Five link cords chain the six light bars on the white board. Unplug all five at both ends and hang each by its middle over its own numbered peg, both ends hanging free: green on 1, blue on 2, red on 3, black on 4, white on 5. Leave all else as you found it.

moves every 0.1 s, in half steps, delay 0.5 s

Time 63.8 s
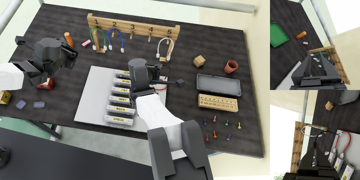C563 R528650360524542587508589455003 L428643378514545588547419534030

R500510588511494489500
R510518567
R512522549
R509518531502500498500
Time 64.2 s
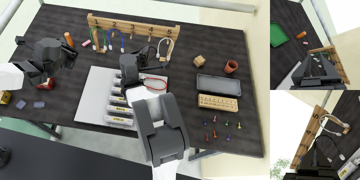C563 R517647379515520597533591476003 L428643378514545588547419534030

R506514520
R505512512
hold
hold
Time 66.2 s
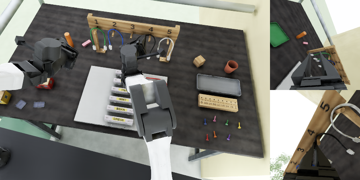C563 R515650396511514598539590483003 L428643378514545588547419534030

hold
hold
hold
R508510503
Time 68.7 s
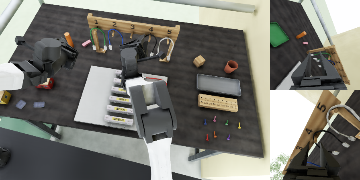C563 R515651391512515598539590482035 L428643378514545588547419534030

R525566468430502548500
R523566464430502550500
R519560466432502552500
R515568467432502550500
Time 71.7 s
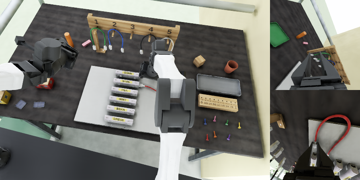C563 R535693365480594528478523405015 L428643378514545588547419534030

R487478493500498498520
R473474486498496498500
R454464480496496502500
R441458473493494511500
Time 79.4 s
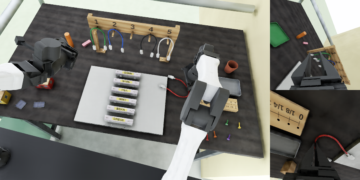C563 R572698352492598519402496480004 L428643378514545588547419534030

R470384525539454444500
R464384519539450440500
R457392514539448438500
R453400512537450439500
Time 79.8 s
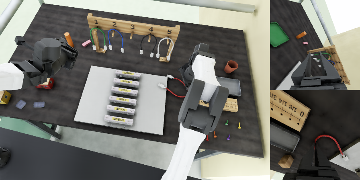C563 R569694352500597523405507469004 L428643378514545588547419534030

R443408513537450439500
R433410518539450438500
R422412523539450438500
R410418528539452440500
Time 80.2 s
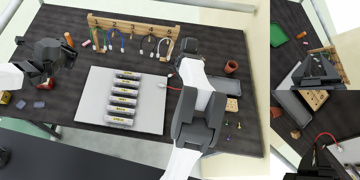C563 R563675358519586548424544451004 L428643378514545588547419534030

R397438535535456445500
R385456542530460449500
R374458551528464453500
R363462560529468459500
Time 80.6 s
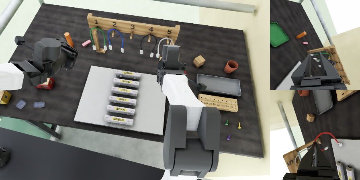C563 R553661361526564572461575447004 L428643378514545588547419534030

R359478560525472464500
R359486562523474466500
R371484565522476470500
R385484568518480474500
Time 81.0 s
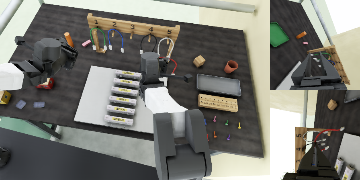C563 R535651368521540589500591459004 L428643378514545588547419534030

R404490575514482479500
R424500577511484483500
R458512576507490487500
R490520571
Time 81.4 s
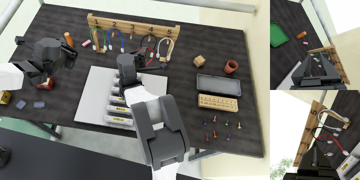C563 R511648377511524597526593474003 L428643378514545588547419534030

R503524560
R510522547
R509518531500500498500
R508518517500500498500
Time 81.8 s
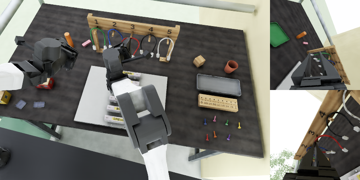C563 R497646389503516599539591484003 L428643378514545588547419534030

hold
R503514508500500498500
hold
hold
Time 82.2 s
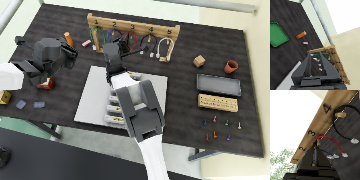C563 R496648398502513599540591487003 L428643378514545588547419534030

hold
hold
hold
hold
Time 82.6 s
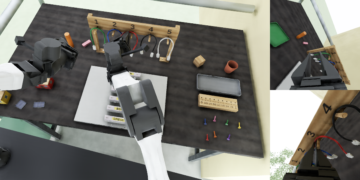C563 R496649399502513599541591488003 L428643378514545588547419534030

hold
hold
R500500500500500500500
hold
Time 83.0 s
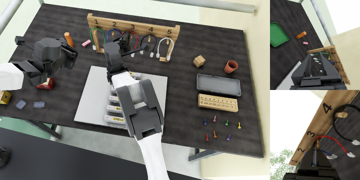C563 R496649399502513599541591488003 L428643378514545588547419534030

hold
hold
R500502500500500500527
hold
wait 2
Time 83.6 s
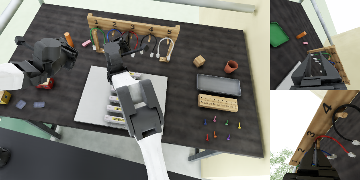C563 R496649399502512599540591488003 L428643378514545588547419534030

hold
hold
hold
hold
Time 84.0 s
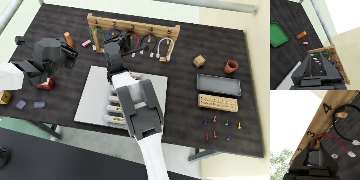C563 R496649399502513599541591488030 L428643378514545588547419534030

R494496480
R490492455502500500500
R496492412503502506500
R502488379503502512500
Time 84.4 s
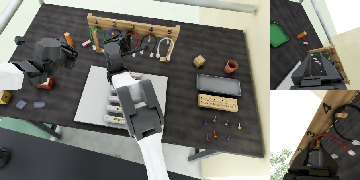C563 R496649399502512599541591488030 L428643378514545588547419534030

R514482362506502522500
R526478363507504530500
R531478391506504528500
R525482422504504522500
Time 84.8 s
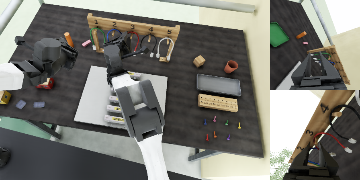C563 R495650395502513599541590487030 L428643378514545588547419534030

R514488455
hold
hold
hold
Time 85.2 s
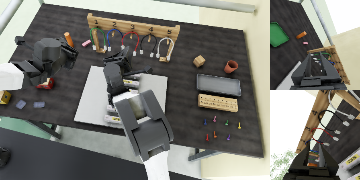C563 R498650374502513599530595487030 L428643378514545588547419534030

R491498513497500494492
R481504536490500483500
R468504569483500469500
R460504594481500462500
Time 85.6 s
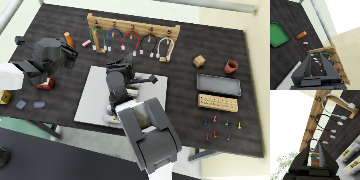C563 R501649367502513599524596487030 L428643378514545588547419534030

R473508603479502462500
R491514603481504467500
R498522593486500479500
R507526582
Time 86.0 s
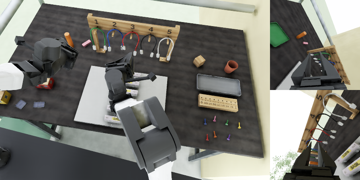C563 R499649370503516599529594484022 L428643378514545588547419534030

R510526567
R509522555498500498500
R506516542
R504514528498498498478
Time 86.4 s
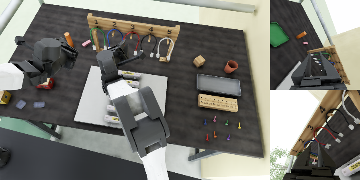C563 R494649386507525597547585475022 L428643378514545588547419534030

R501512516
hold
hold
hold
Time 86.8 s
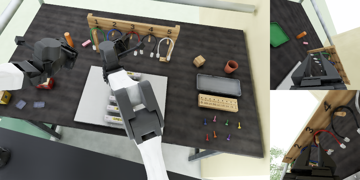C563 R495651397507526596549583474022 L428643378514545588547419534030

hold
hold
hold
hold
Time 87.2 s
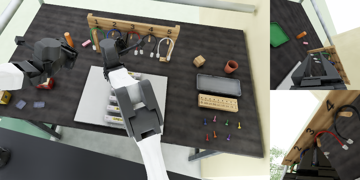C563 R495651399507525597549584475004 L428643378514545588547419534030

hold
hold
R502498504
R500482500496502496500
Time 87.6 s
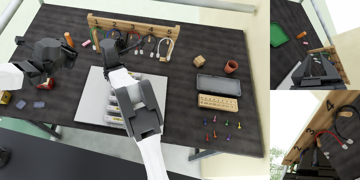C563 R495651399507525597549584475004 L428643378514545588547419534030

R494480495491502493500
R491478491487502491500
R487474491485502491500
R483476491485502491500
R485488491487500493500
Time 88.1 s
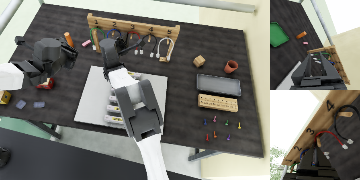C563 R495651399507525597549584475004 L428643378514545588547419534030

R487498493489500493500
R492504497
R492508499498500498500
R492510501
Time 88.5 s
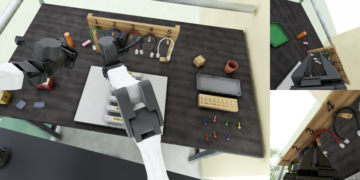C563 R494651398509532594552579468004 L428643378514545588547419534030

hold
hold
hold
R500500500500500500500
